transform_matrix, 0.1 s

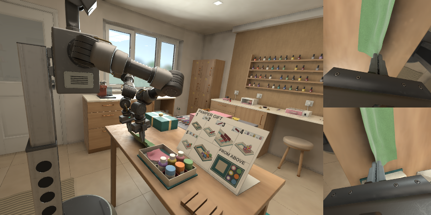R 378 -201 57, 20 1 -98, 98 5 20, 2. L 370 -26 57, 19 0 -98, -98 -5 -19, 2. Base. Camera -50 -936 466, 59 78 -22, 80 -59 8
right matrix: -0.054 0.979 0.195 0.378 0.999 0.053 0.008 -0.201 -0.003 0.196 -0.981 0.057; gripper: 0.002
left matrix: 0.050 -0.980 0.193 0.370 -0.999 -0.050 0.005 -0.026 0.005 -0.193 -0.981 0.057; gripper: 0.002
base: 0.000 0.000 0.000

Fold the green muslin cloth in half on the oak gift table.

right matrix: -0.054 0.969 0.243 0.365 0.999 0.051 0.016 -0.202 0.003 0.243 -0.970 0.043; gripper: 0.000
left matrix: 0.050 -0.969 0.240 0.357 -0.999 -0.048 0.013 -0.027 -0.001 -0.241 -0.971 0.043; gripper: 0.000
